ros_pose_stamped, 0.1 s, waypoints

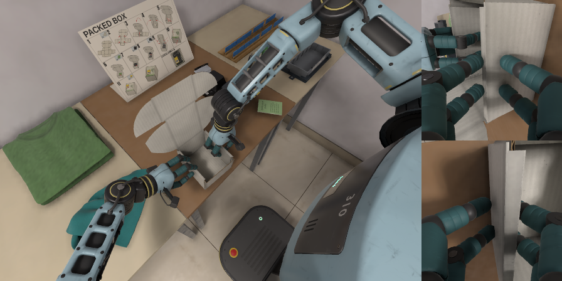R 423 -59 45, 2 9 -100, 11 99 9, 8, tips 19 -8 126, 19 17 129, -19 18 129, -19 -2 130. L 434 77 84, -8 -86 -50, 4 50 -87, 16, tips 19 16 131, 19 -16 131, -19 -16 131, -19 16 131. Base. Camera 209 185 654, 37 -35 -86, -72 -70 -2
right_pose: {position: {x: 0.4227, y: -0.0590, z: 0.0447}, orientation: {x: 0.054, y: 0.998, z: 0.045, w: 0.006}}
right_gripper: {position: 0.0083}
right_thumb: {thumb_x: 0.0186, thumb_y: -0.0078, thumb_z: 0.1263}
right_index: {index_x: 0.0186, index_y: 0.0167, index_z: 0.1287}
right_middle: {middle_x: -0.0186, middle_y: 0.0177, middle_z: 0.1290}
right_ring: {ring_x: -0.0186, ring_y: -0.0018, ring_z: 0.1305}
left_pose: {position: {x: 0.4341, y: 0.0766, z: 0.0845}, orientation: {x: -0.038, y: -0.865, z: 0.499, w: 0.022}}
left_gripper: {position: 0.0155}
left_thumb: {thumb_x: 0.0187, thumb_y: 0.0158, thumb_z: 0.1306}
left_index: {index_x: 0.0186, index_y: -0.0159, index_z: 0.1311}
left_middle: {middle_x: -0.0186, middle_y: -0.0160, middle_z: 0.1310}
left_ring: {ring_x: -0.0186, ring_y: 0.0161, ring_z: 0.1311}
base: {forward: 0.0000, left: 0.0000, turn_left: 0.000}

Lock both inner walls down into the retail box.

right_pose: {position: {x: 0.4226, y: -0.0618, z: 0.0447}, orientation: {x: 0.047, y: 0.997, z: 0.053, w: 0.004}}
right_gripper: {position: 0.0000}
right_thumb: {thumb_x: 0.0186, thumb_y: -0.0074, thumb_z: 0.1256}
right_index: {index_x: 0.0186, index_y: 0.0037, index_z: 0.1233}
right_middle: {middle_x: -0.0186, middle_y: 0.0026, middle_z: 0.1230}
right_ring: {ring_x: -0.0186, ring_y: 0.0209, ring_z: 0.1164}
left_pose: {position: {x: 0.4336, y: 0.0759, z: 0.0817}, orientation: {x: -0.038, y: -0.867, z: 0.496, w: 0.024}}
left_gripper: {position: 0.0013}
left_thumb: {thumb_x: 0.0187, thumb_y: 0.0161, thumb_z: 0.1312}
left_index: {index_x: 0.0186, index_y: -0.0102, index_z: 0.1301}
left_middle: {middle_x: -0.0186, middle_y: -0.0114, middle_z: 0.1300}
left_ring: {ring_x: -0.0186, ring_y: 0.0157, ring_z: 0.1319}
base: {forward: 0.0000, left: -0.0001, turn_left: -0.001}
